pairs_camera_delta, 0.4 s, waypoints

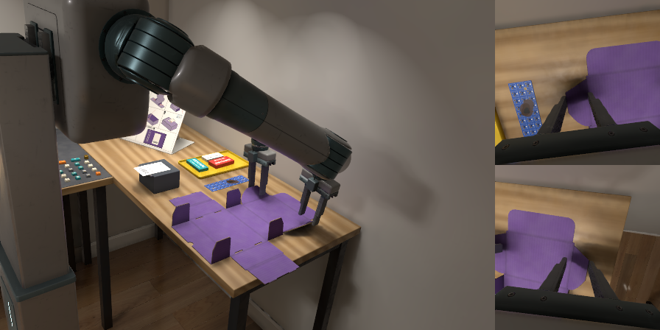R 208 174 1395, -17 85 50, 63 48 -61, 53. L 36 91 1576, -6 92 38, 65 32 -69, 52. Base. Camera 766, 10 -90 -42

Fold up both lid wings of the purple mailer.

R: position x=-29 y=-34 z=+24 rotation rx=+6.1 ry=-1.8 rz=+5.3 grip=-3 | L: position x=+2 y=+0 z=-1 rotation rx=-0.3 ry=+0.0 rz=-0.3 grip=-1 | base forward=+0 left=+0 turn_left=+0.0
